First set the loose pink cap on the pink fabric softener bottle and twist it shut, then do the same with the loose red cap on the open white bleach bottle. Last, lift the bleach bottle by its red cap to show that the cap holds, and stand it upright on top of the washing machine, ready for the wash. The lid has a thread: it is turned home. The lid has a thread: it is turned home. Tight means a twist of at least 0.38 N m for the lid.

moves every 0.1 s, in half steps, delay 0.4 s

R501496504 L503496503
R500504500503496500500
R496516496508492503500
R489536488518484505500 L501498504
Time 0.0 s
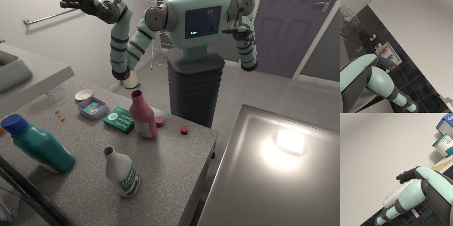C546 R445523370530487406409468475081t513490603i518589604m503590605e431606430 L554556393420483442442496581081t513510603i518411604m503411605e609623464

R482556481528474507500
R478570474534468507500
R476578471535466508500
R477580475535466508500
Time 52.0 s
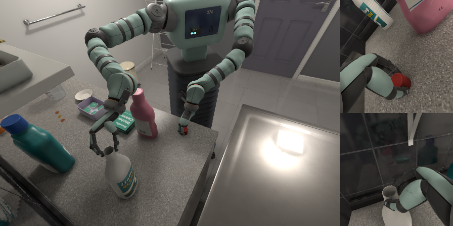C546 R451598308531562428408500461023t513520604i519556606m503555605e423561413 L508657371500600500547500588028t513482604i518442605m503440605e577583428

R519480515500492500500 L535422503
R534476528497486500500 L554422502e562446481
R554478543497478500500t505520494 L572426504500500500500e571444485
R569482556500470500500 L583430504
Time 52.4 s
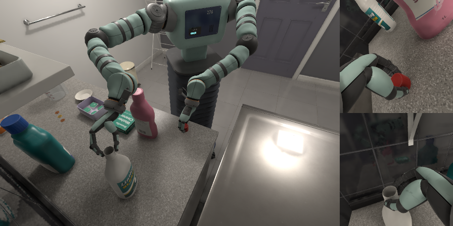C546 R451598308531562428408500460023t512520604i519556605m503555605e424561413 L509648371500600500547500588028t513482604i518442605m503440605e580579426

R578488564500466500500 L588430503
R583494562500464500500 L586430502
R581494561500464500500e491488511 L581434501501496499500
R581494561500464500500e493486507 L574436500501492499500
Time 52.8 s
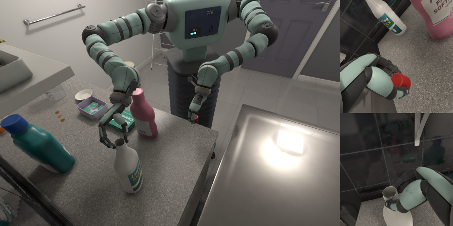C546 R460595315540562432414500449023t511520604i518556605m503555605e421558416 L521632370500600499546501589028t513482604i518442605m503440605e595568422

R583494562500464500500 L558440501500484500500
R583494562500464500500 L541444503500476500500
R583492562501462499500 L527446502501470499500
R584492561500462497500 L517450503501464499500
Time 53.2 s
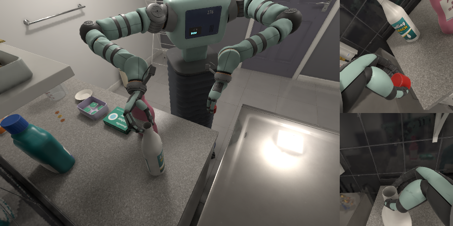C546 R478594328556562445431500428023t513520604i518556605m503555605e418556420 L539618370500600499545501589028t513482604i518442605m503440605e613557424

R584494561499464499500 L514450503500462500500
R584496561500464500500e512504483 L515450502500462500500
R586494560500462500500e516502479 L515450502500462500500
R586494560500462500500e519508477 L515450502500462500500
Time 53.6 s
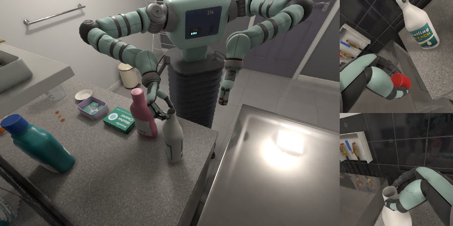C546 R497594342569562463453500412023t513520604i518556605m503555605e417555420 L547606370500600500527500596028t513482604i518442605m503440605e619548427

R576496555500468500500e519510477 L515452505500462500500
R562500546500474500500 L515452505500464500500
R543504531499482499500 L514450503499466499500
R523510519499490499500 L511456503499468499500
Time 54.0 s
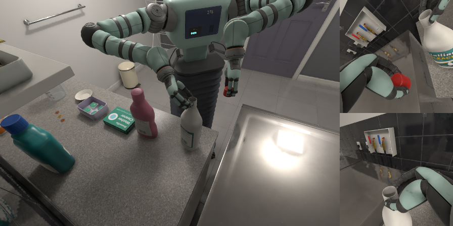C546 R515594355577562483478500402023t513520604i518556605m503555605e420557417 L550596370500600500497500600028t513482604i518442605m503440605e616538427

R510508510 L508466503500474500500
R503504506500498500500 L506478503500484500500
R500500503 L506488503500492500500
hold
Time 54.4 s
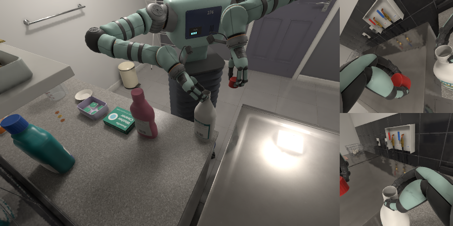C546 R527596364579562496495500400022t513520604i518556605m503555605e424560413 L553586370500600500470500596028t513482604i518442605m503440605e612528429

hold
hold
Rt503515496i499489497m500496499
R501496504501502499500t501505499i499496499m500499500
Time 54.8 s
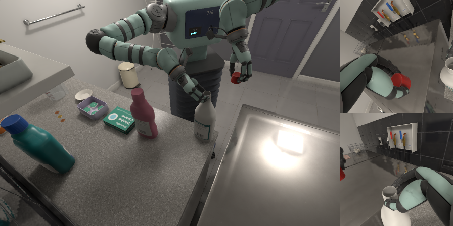C546 R527598365579562497496500400022t513520604i518556605m503555605e424561412 L554582370500600500460500592028t513482604i518442605m503440605e609524430

R501496504501504499500t500499500i500501500m500501500
R501496504499504499500t500499500i500501500m500501500
R501494504499504499500t500499500i500502500m500502500
R501496504499506499500t500498500i500502500m500503500
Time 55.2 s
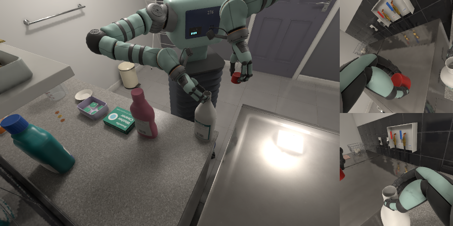C546 R527598364579562497496500400023t514520604i518556606m503555605e424561412 L554582370500600500460500592028t513482604i518442605m503440605e609524430

R501498504499512496500t500495500i500506500m500507500
R501500504499518493500t500490500i500511500m500512500
R503506506497524491500t500486500i500515499m500516500
R504508507496528490500t500484500i500517499m500517500e514568500
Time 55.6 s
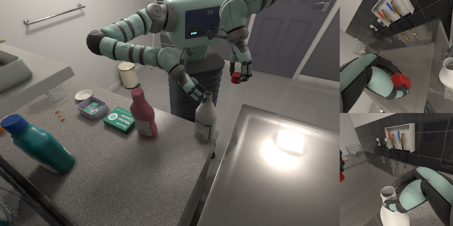C546 R527597365579561494493500400027t513518604i518558606m503556605e424562412 L554582370500600500460500592028t513482604i518442605m503440605e609524430

R504508507496530490500t500483500i500517500m500518500e521584505
R503508506496530490500t500485499i499513500m500516500e527588508
R503512506495532488500i499508499e534592512
R504516507495532488500i500504499e539598518
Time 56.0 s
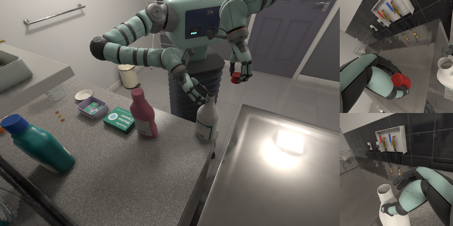C546 R527598365581556481478499402052t513507605i518571605m503571605e425568412 L554582370500600500460500592028t513482604i518442605m503440605e609524430

R504522507495530488500e544600530
R503534509493528490500e545598540
R503542509492526491500e546590547
R504546507493524493500e545580551
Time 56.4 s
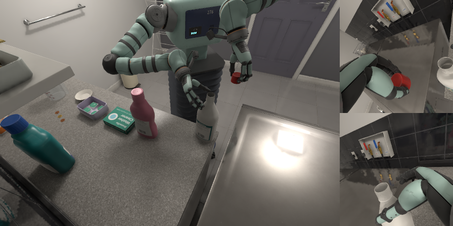C546 R527601365578548461456500410081t513491604i518587605m503589605e431587414 L554582370500600500460500592028t513482604i518442605m503440605e609524430

R504544507495518494500e538564549
R503542506496512496500e527548546
R501538504e517534539
R503530503500502500500e513524532
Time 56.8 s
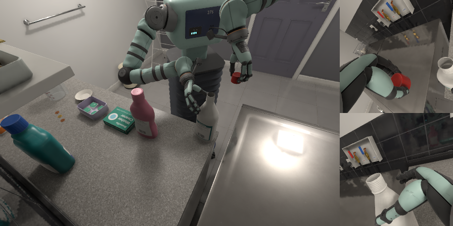C546 R527609365572541444438500421081t513490603i518589604m503589605e440608423 L554582370500600500460500592028t513482604i518442605m503440605e609524430

R501522501e511518523
R500512503e505512517
R501504504
hold
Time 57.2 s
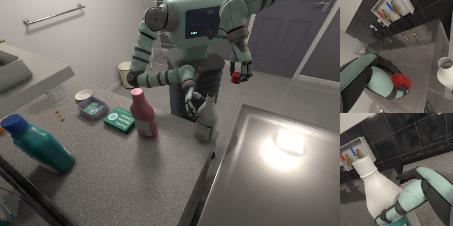C546 R528619366568538437432500426081t513490603i518589604m503589605e446619433 L554582370500600500460500592028t513482604i518442605m503440605e609524430

hold
hold
Le502510496
Le507526490
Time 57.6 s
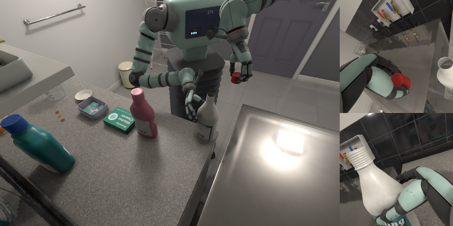C546 R528621366568538437432500426081t513490603i518589604m503589605e447622437 L554582370500600500460500592028t513482604i518442605m503440605e609524430

R503498500 L499498501500498500500e503530489
R507498499 L490498498500492500500e486516491
R510496499e515510505 L479500495500484500500
R514496495e524514508 L462498489500474500500
R516496493e525512504 L450500484499466499500
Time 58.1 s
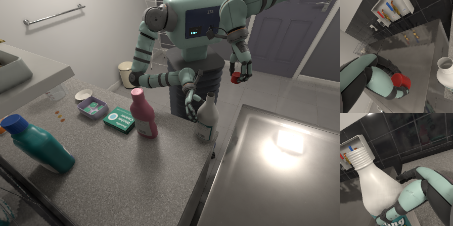C546 R528621366568538437432500426081t513490603i518589604m503589605e447622437 L554582370500600500460500592028t513482604i518442605m503440605e609526429

R513496496e523510504 L443500482499462499500
R509498497e515508505 L444502484500464500500
L452508487499470501500
L464510490497480500500
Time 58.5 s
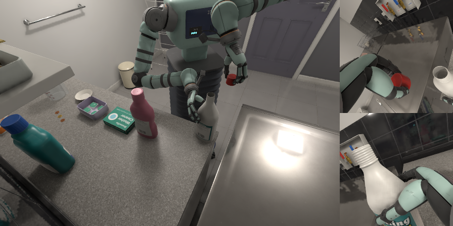C546 R530621364568538437432500426081t513490603i518589604m503589605e451623438 L548583367500600501446500584028t513482604i518442605m503440605e601527427

L475512493497490500500
L485514498
L492512500
R503496503 L496506501
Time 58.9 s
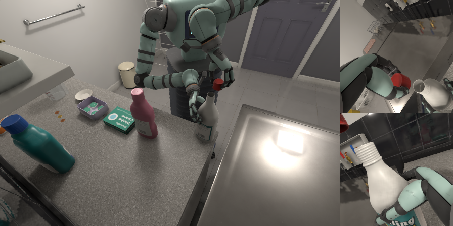C546 R531622363568538437432500426081t513490603i518589604m503589605e454625438 L536585363500600501427500568028t513482604i518442605m503440605e579530426

Le499514496
hold
hold
L501502504
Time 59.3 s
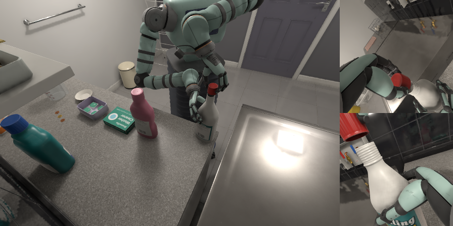C546 R532622363568538437432500426081t513490603i518589604m503589605e454625438 L532588362501600500425500566028t513482604i518442605m503440605e572534426

L501506504
L501508504t500480494m501509497
L501508507
L503508506
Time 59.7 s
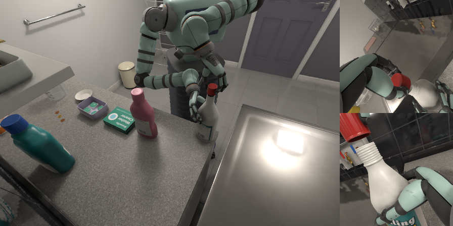C546 R532621363568538437432500426081t513490603i518589604m503589605e454625438 L532588362501600500425501566028t513482604i518442605m503440605e572536426

L503506503
L501506504
L501504504
hold
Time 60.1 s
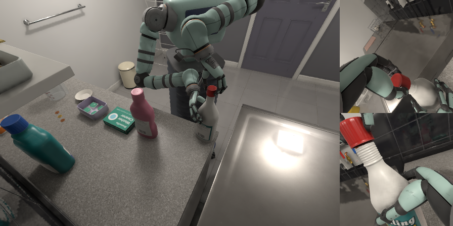C546 R532621363568538437432500426081t513490603i518589604m503589605e454625438 L532590363501600500425501567028t512482604i518442605m504440605e572537425

hold
hold
Rt500510501i500495501m500495500 L503498503t503479494
R503496503e508508509 L503500503
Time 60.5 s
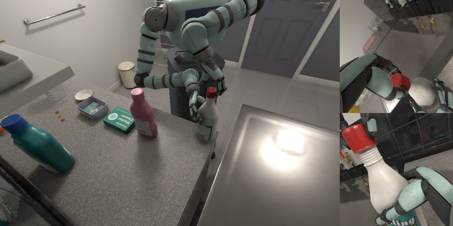C546 R532621363568538437432500426081t513490603i518589604m503589605e454625438 L532592363501600500425501567028t511482604i518442605m504440605e572538425

Ri500495500m500495500 L503502503
Rt499506500i500500499m500495500 L501504504
Rt500501500i500506498m500495500 L500504503
Rm500495500 L501504501
Rm500495500 L503504503
Rm500495500 L503504506
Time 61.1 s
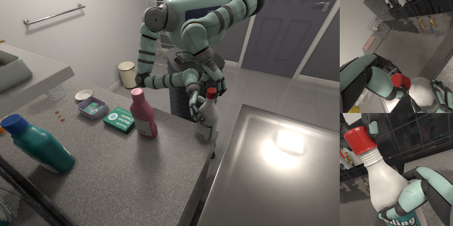C546 R532621363568538437432500426073t513498604i518581607m503585605e455626440 L532593362501600500425501567028t512482604i518442605m504440605e573538425

Rt500503500i500503499m501500500 L501504504
Rt500512501i500498501m500498500 L503506503501502501500
Rt500519501i500492502m500495500 L503506503500514500500
Rt501523499i500488502m500491499 L501502504500530500500
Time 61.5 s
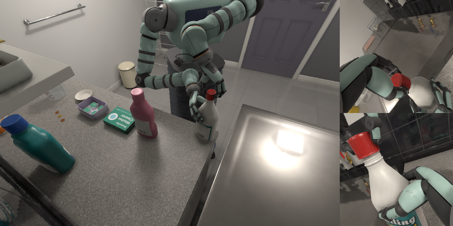C546 R532621363568538437432500426070t513498604i518584606m503579605e455626440 L532595362501600500425501567028t512482604i518442605m504440605e572539425

R503492503 L501500504500558500500
R503488503m500490500e508506509 L503498506500586500500
R504486504e514510515 L505494509501598501500
R504484507i500494501e512510516 L505492512501602501500
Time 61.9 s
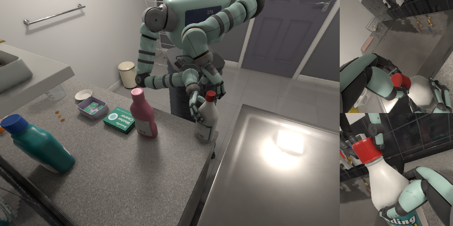C546 R532621363568538437432500426066t513502605i518582606m503579605e455626440 L532596362501600500428500570028t513482604i518442605m504441605e574540424

R502486511e511508515 L504494513500602500500
R501490513e511508515 L502498514500602500500
R500492511e511508515 L502500514501602501500
R501494510t505519499m502489499e511508515 L504500513500604503500
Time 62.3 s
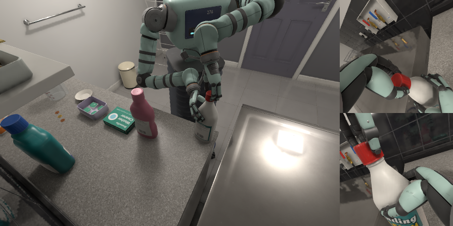C546 R532620363568538437432500426062t511504604i518579607m502579605e457627441 L532596363501600500477500597028t514482604i518442605m504441605e592541422

R501494510e511508515 L505500512500604503500
R501494510e511506515 L508500509500602500500
L507500507500602500500
L503500506501600501500
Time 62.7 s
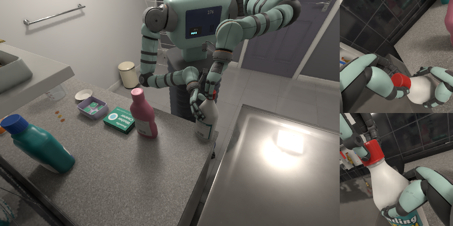C546 R532620365568538437432500427063t510504604i517579607m502579605e459629445 L532596365501600500551499586028t514482604i518442605m504441605e608550423

L500500506501582501500
L500500506500560500500
L500498506500532500500
Rt505520499i499494501 L503498506
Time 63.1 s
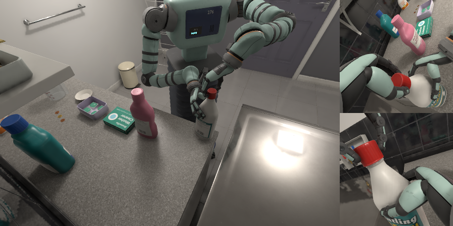C546 R533619366568538437432500427062t511504605i518579607m502579605e461631448 L533595366501600499597500526028t514482604i518442605m504441605e606560423

hold
Lt499479494m501508498
Rt505524498i499491501m501488499 Lt499484496i499510497m501506498
Rt505531495i499486501m501486498 Lt500495499i500503499m500502499
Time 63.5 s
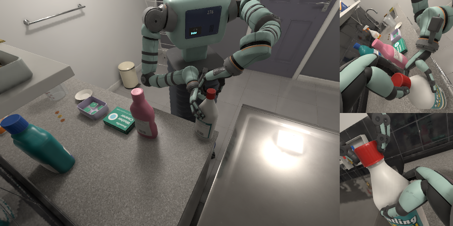C546 R532620366568538437432500427062t512504605i518579607m503579605e461631448 L533596367499600500598501480028t514482604i518442605m504441605e593560421

Rt505532495i499485501m501485499 Lt501500500i500499500m499500500
Rt505534494i500485501m501483499 Lt501501500i500499500m500499500
Lt500502500i500498500m500498500
Ri500485500 Lt500502500i500498500m500498500
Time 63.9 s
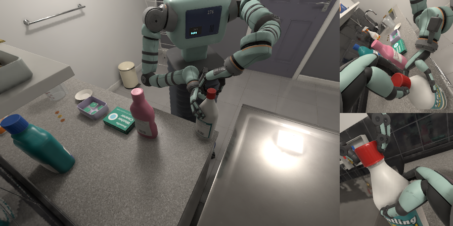C546 R533619366568538437432500427062t512504605i517579607m502579605e461631448 L533596367499600500598501480028t513482604i518442605m504441605e592560421

Rm502484498 Lt500505500i500494500m500494500
Lt500509500i500489500m500488500
Li500491500m500489500
Lt499505500m500495500
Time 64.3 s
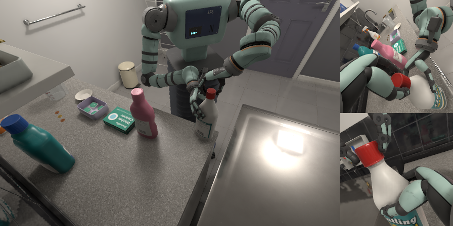C546 R532619366568538437432500426060t513505605i517577607m502578606e461631448 L533596367500600500598501480032t514484604i518440605m504439605e592560421

hold
hold
Rt502533494 L501496504499498499500m500501500
L500494503499480499500
